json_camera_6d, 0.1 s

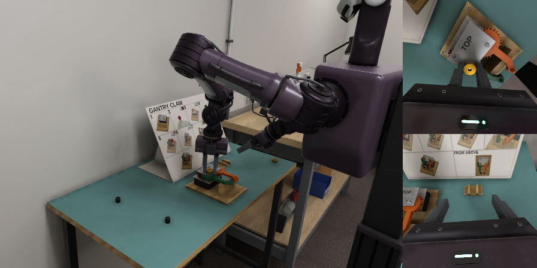R 180 50 1314, -70 43 58, 51 -27 82, 90. L 30 128 1160, -6 94 35, 99 10 -8, 25. Base. Camera 604, 6 -94 -35
{"right": {"position": [0.180, 0.050, 1.314], "rotation": [-0.502, -0.864, 0.031, 0.512, -0.268, 0.816], "gripper": 0.090}, "left": {"position": [0.030, 0.128, 1.160], "rotation": [0.109, -0.341, 0.934, 0.992, 0.097, -0.080], "gripper": 0.025}, "base": [0.000, 0.000, 0.000]}

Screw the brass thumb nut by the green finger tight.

{"right": {"position": [0.180, 0.050, 1.313], "rotation": [-0.503, -0.864, 0.030, 0.512, -0.269, 0.816], "gripper": 0.090}, "left": {"position": [0.030, 0.128, 1.158], "rotation": [0.551, -0.258, 0.794, 0.832, 0.240, -0.500], "gripper": 0.013}, "base": [0.000, 0.000, 0.000]}
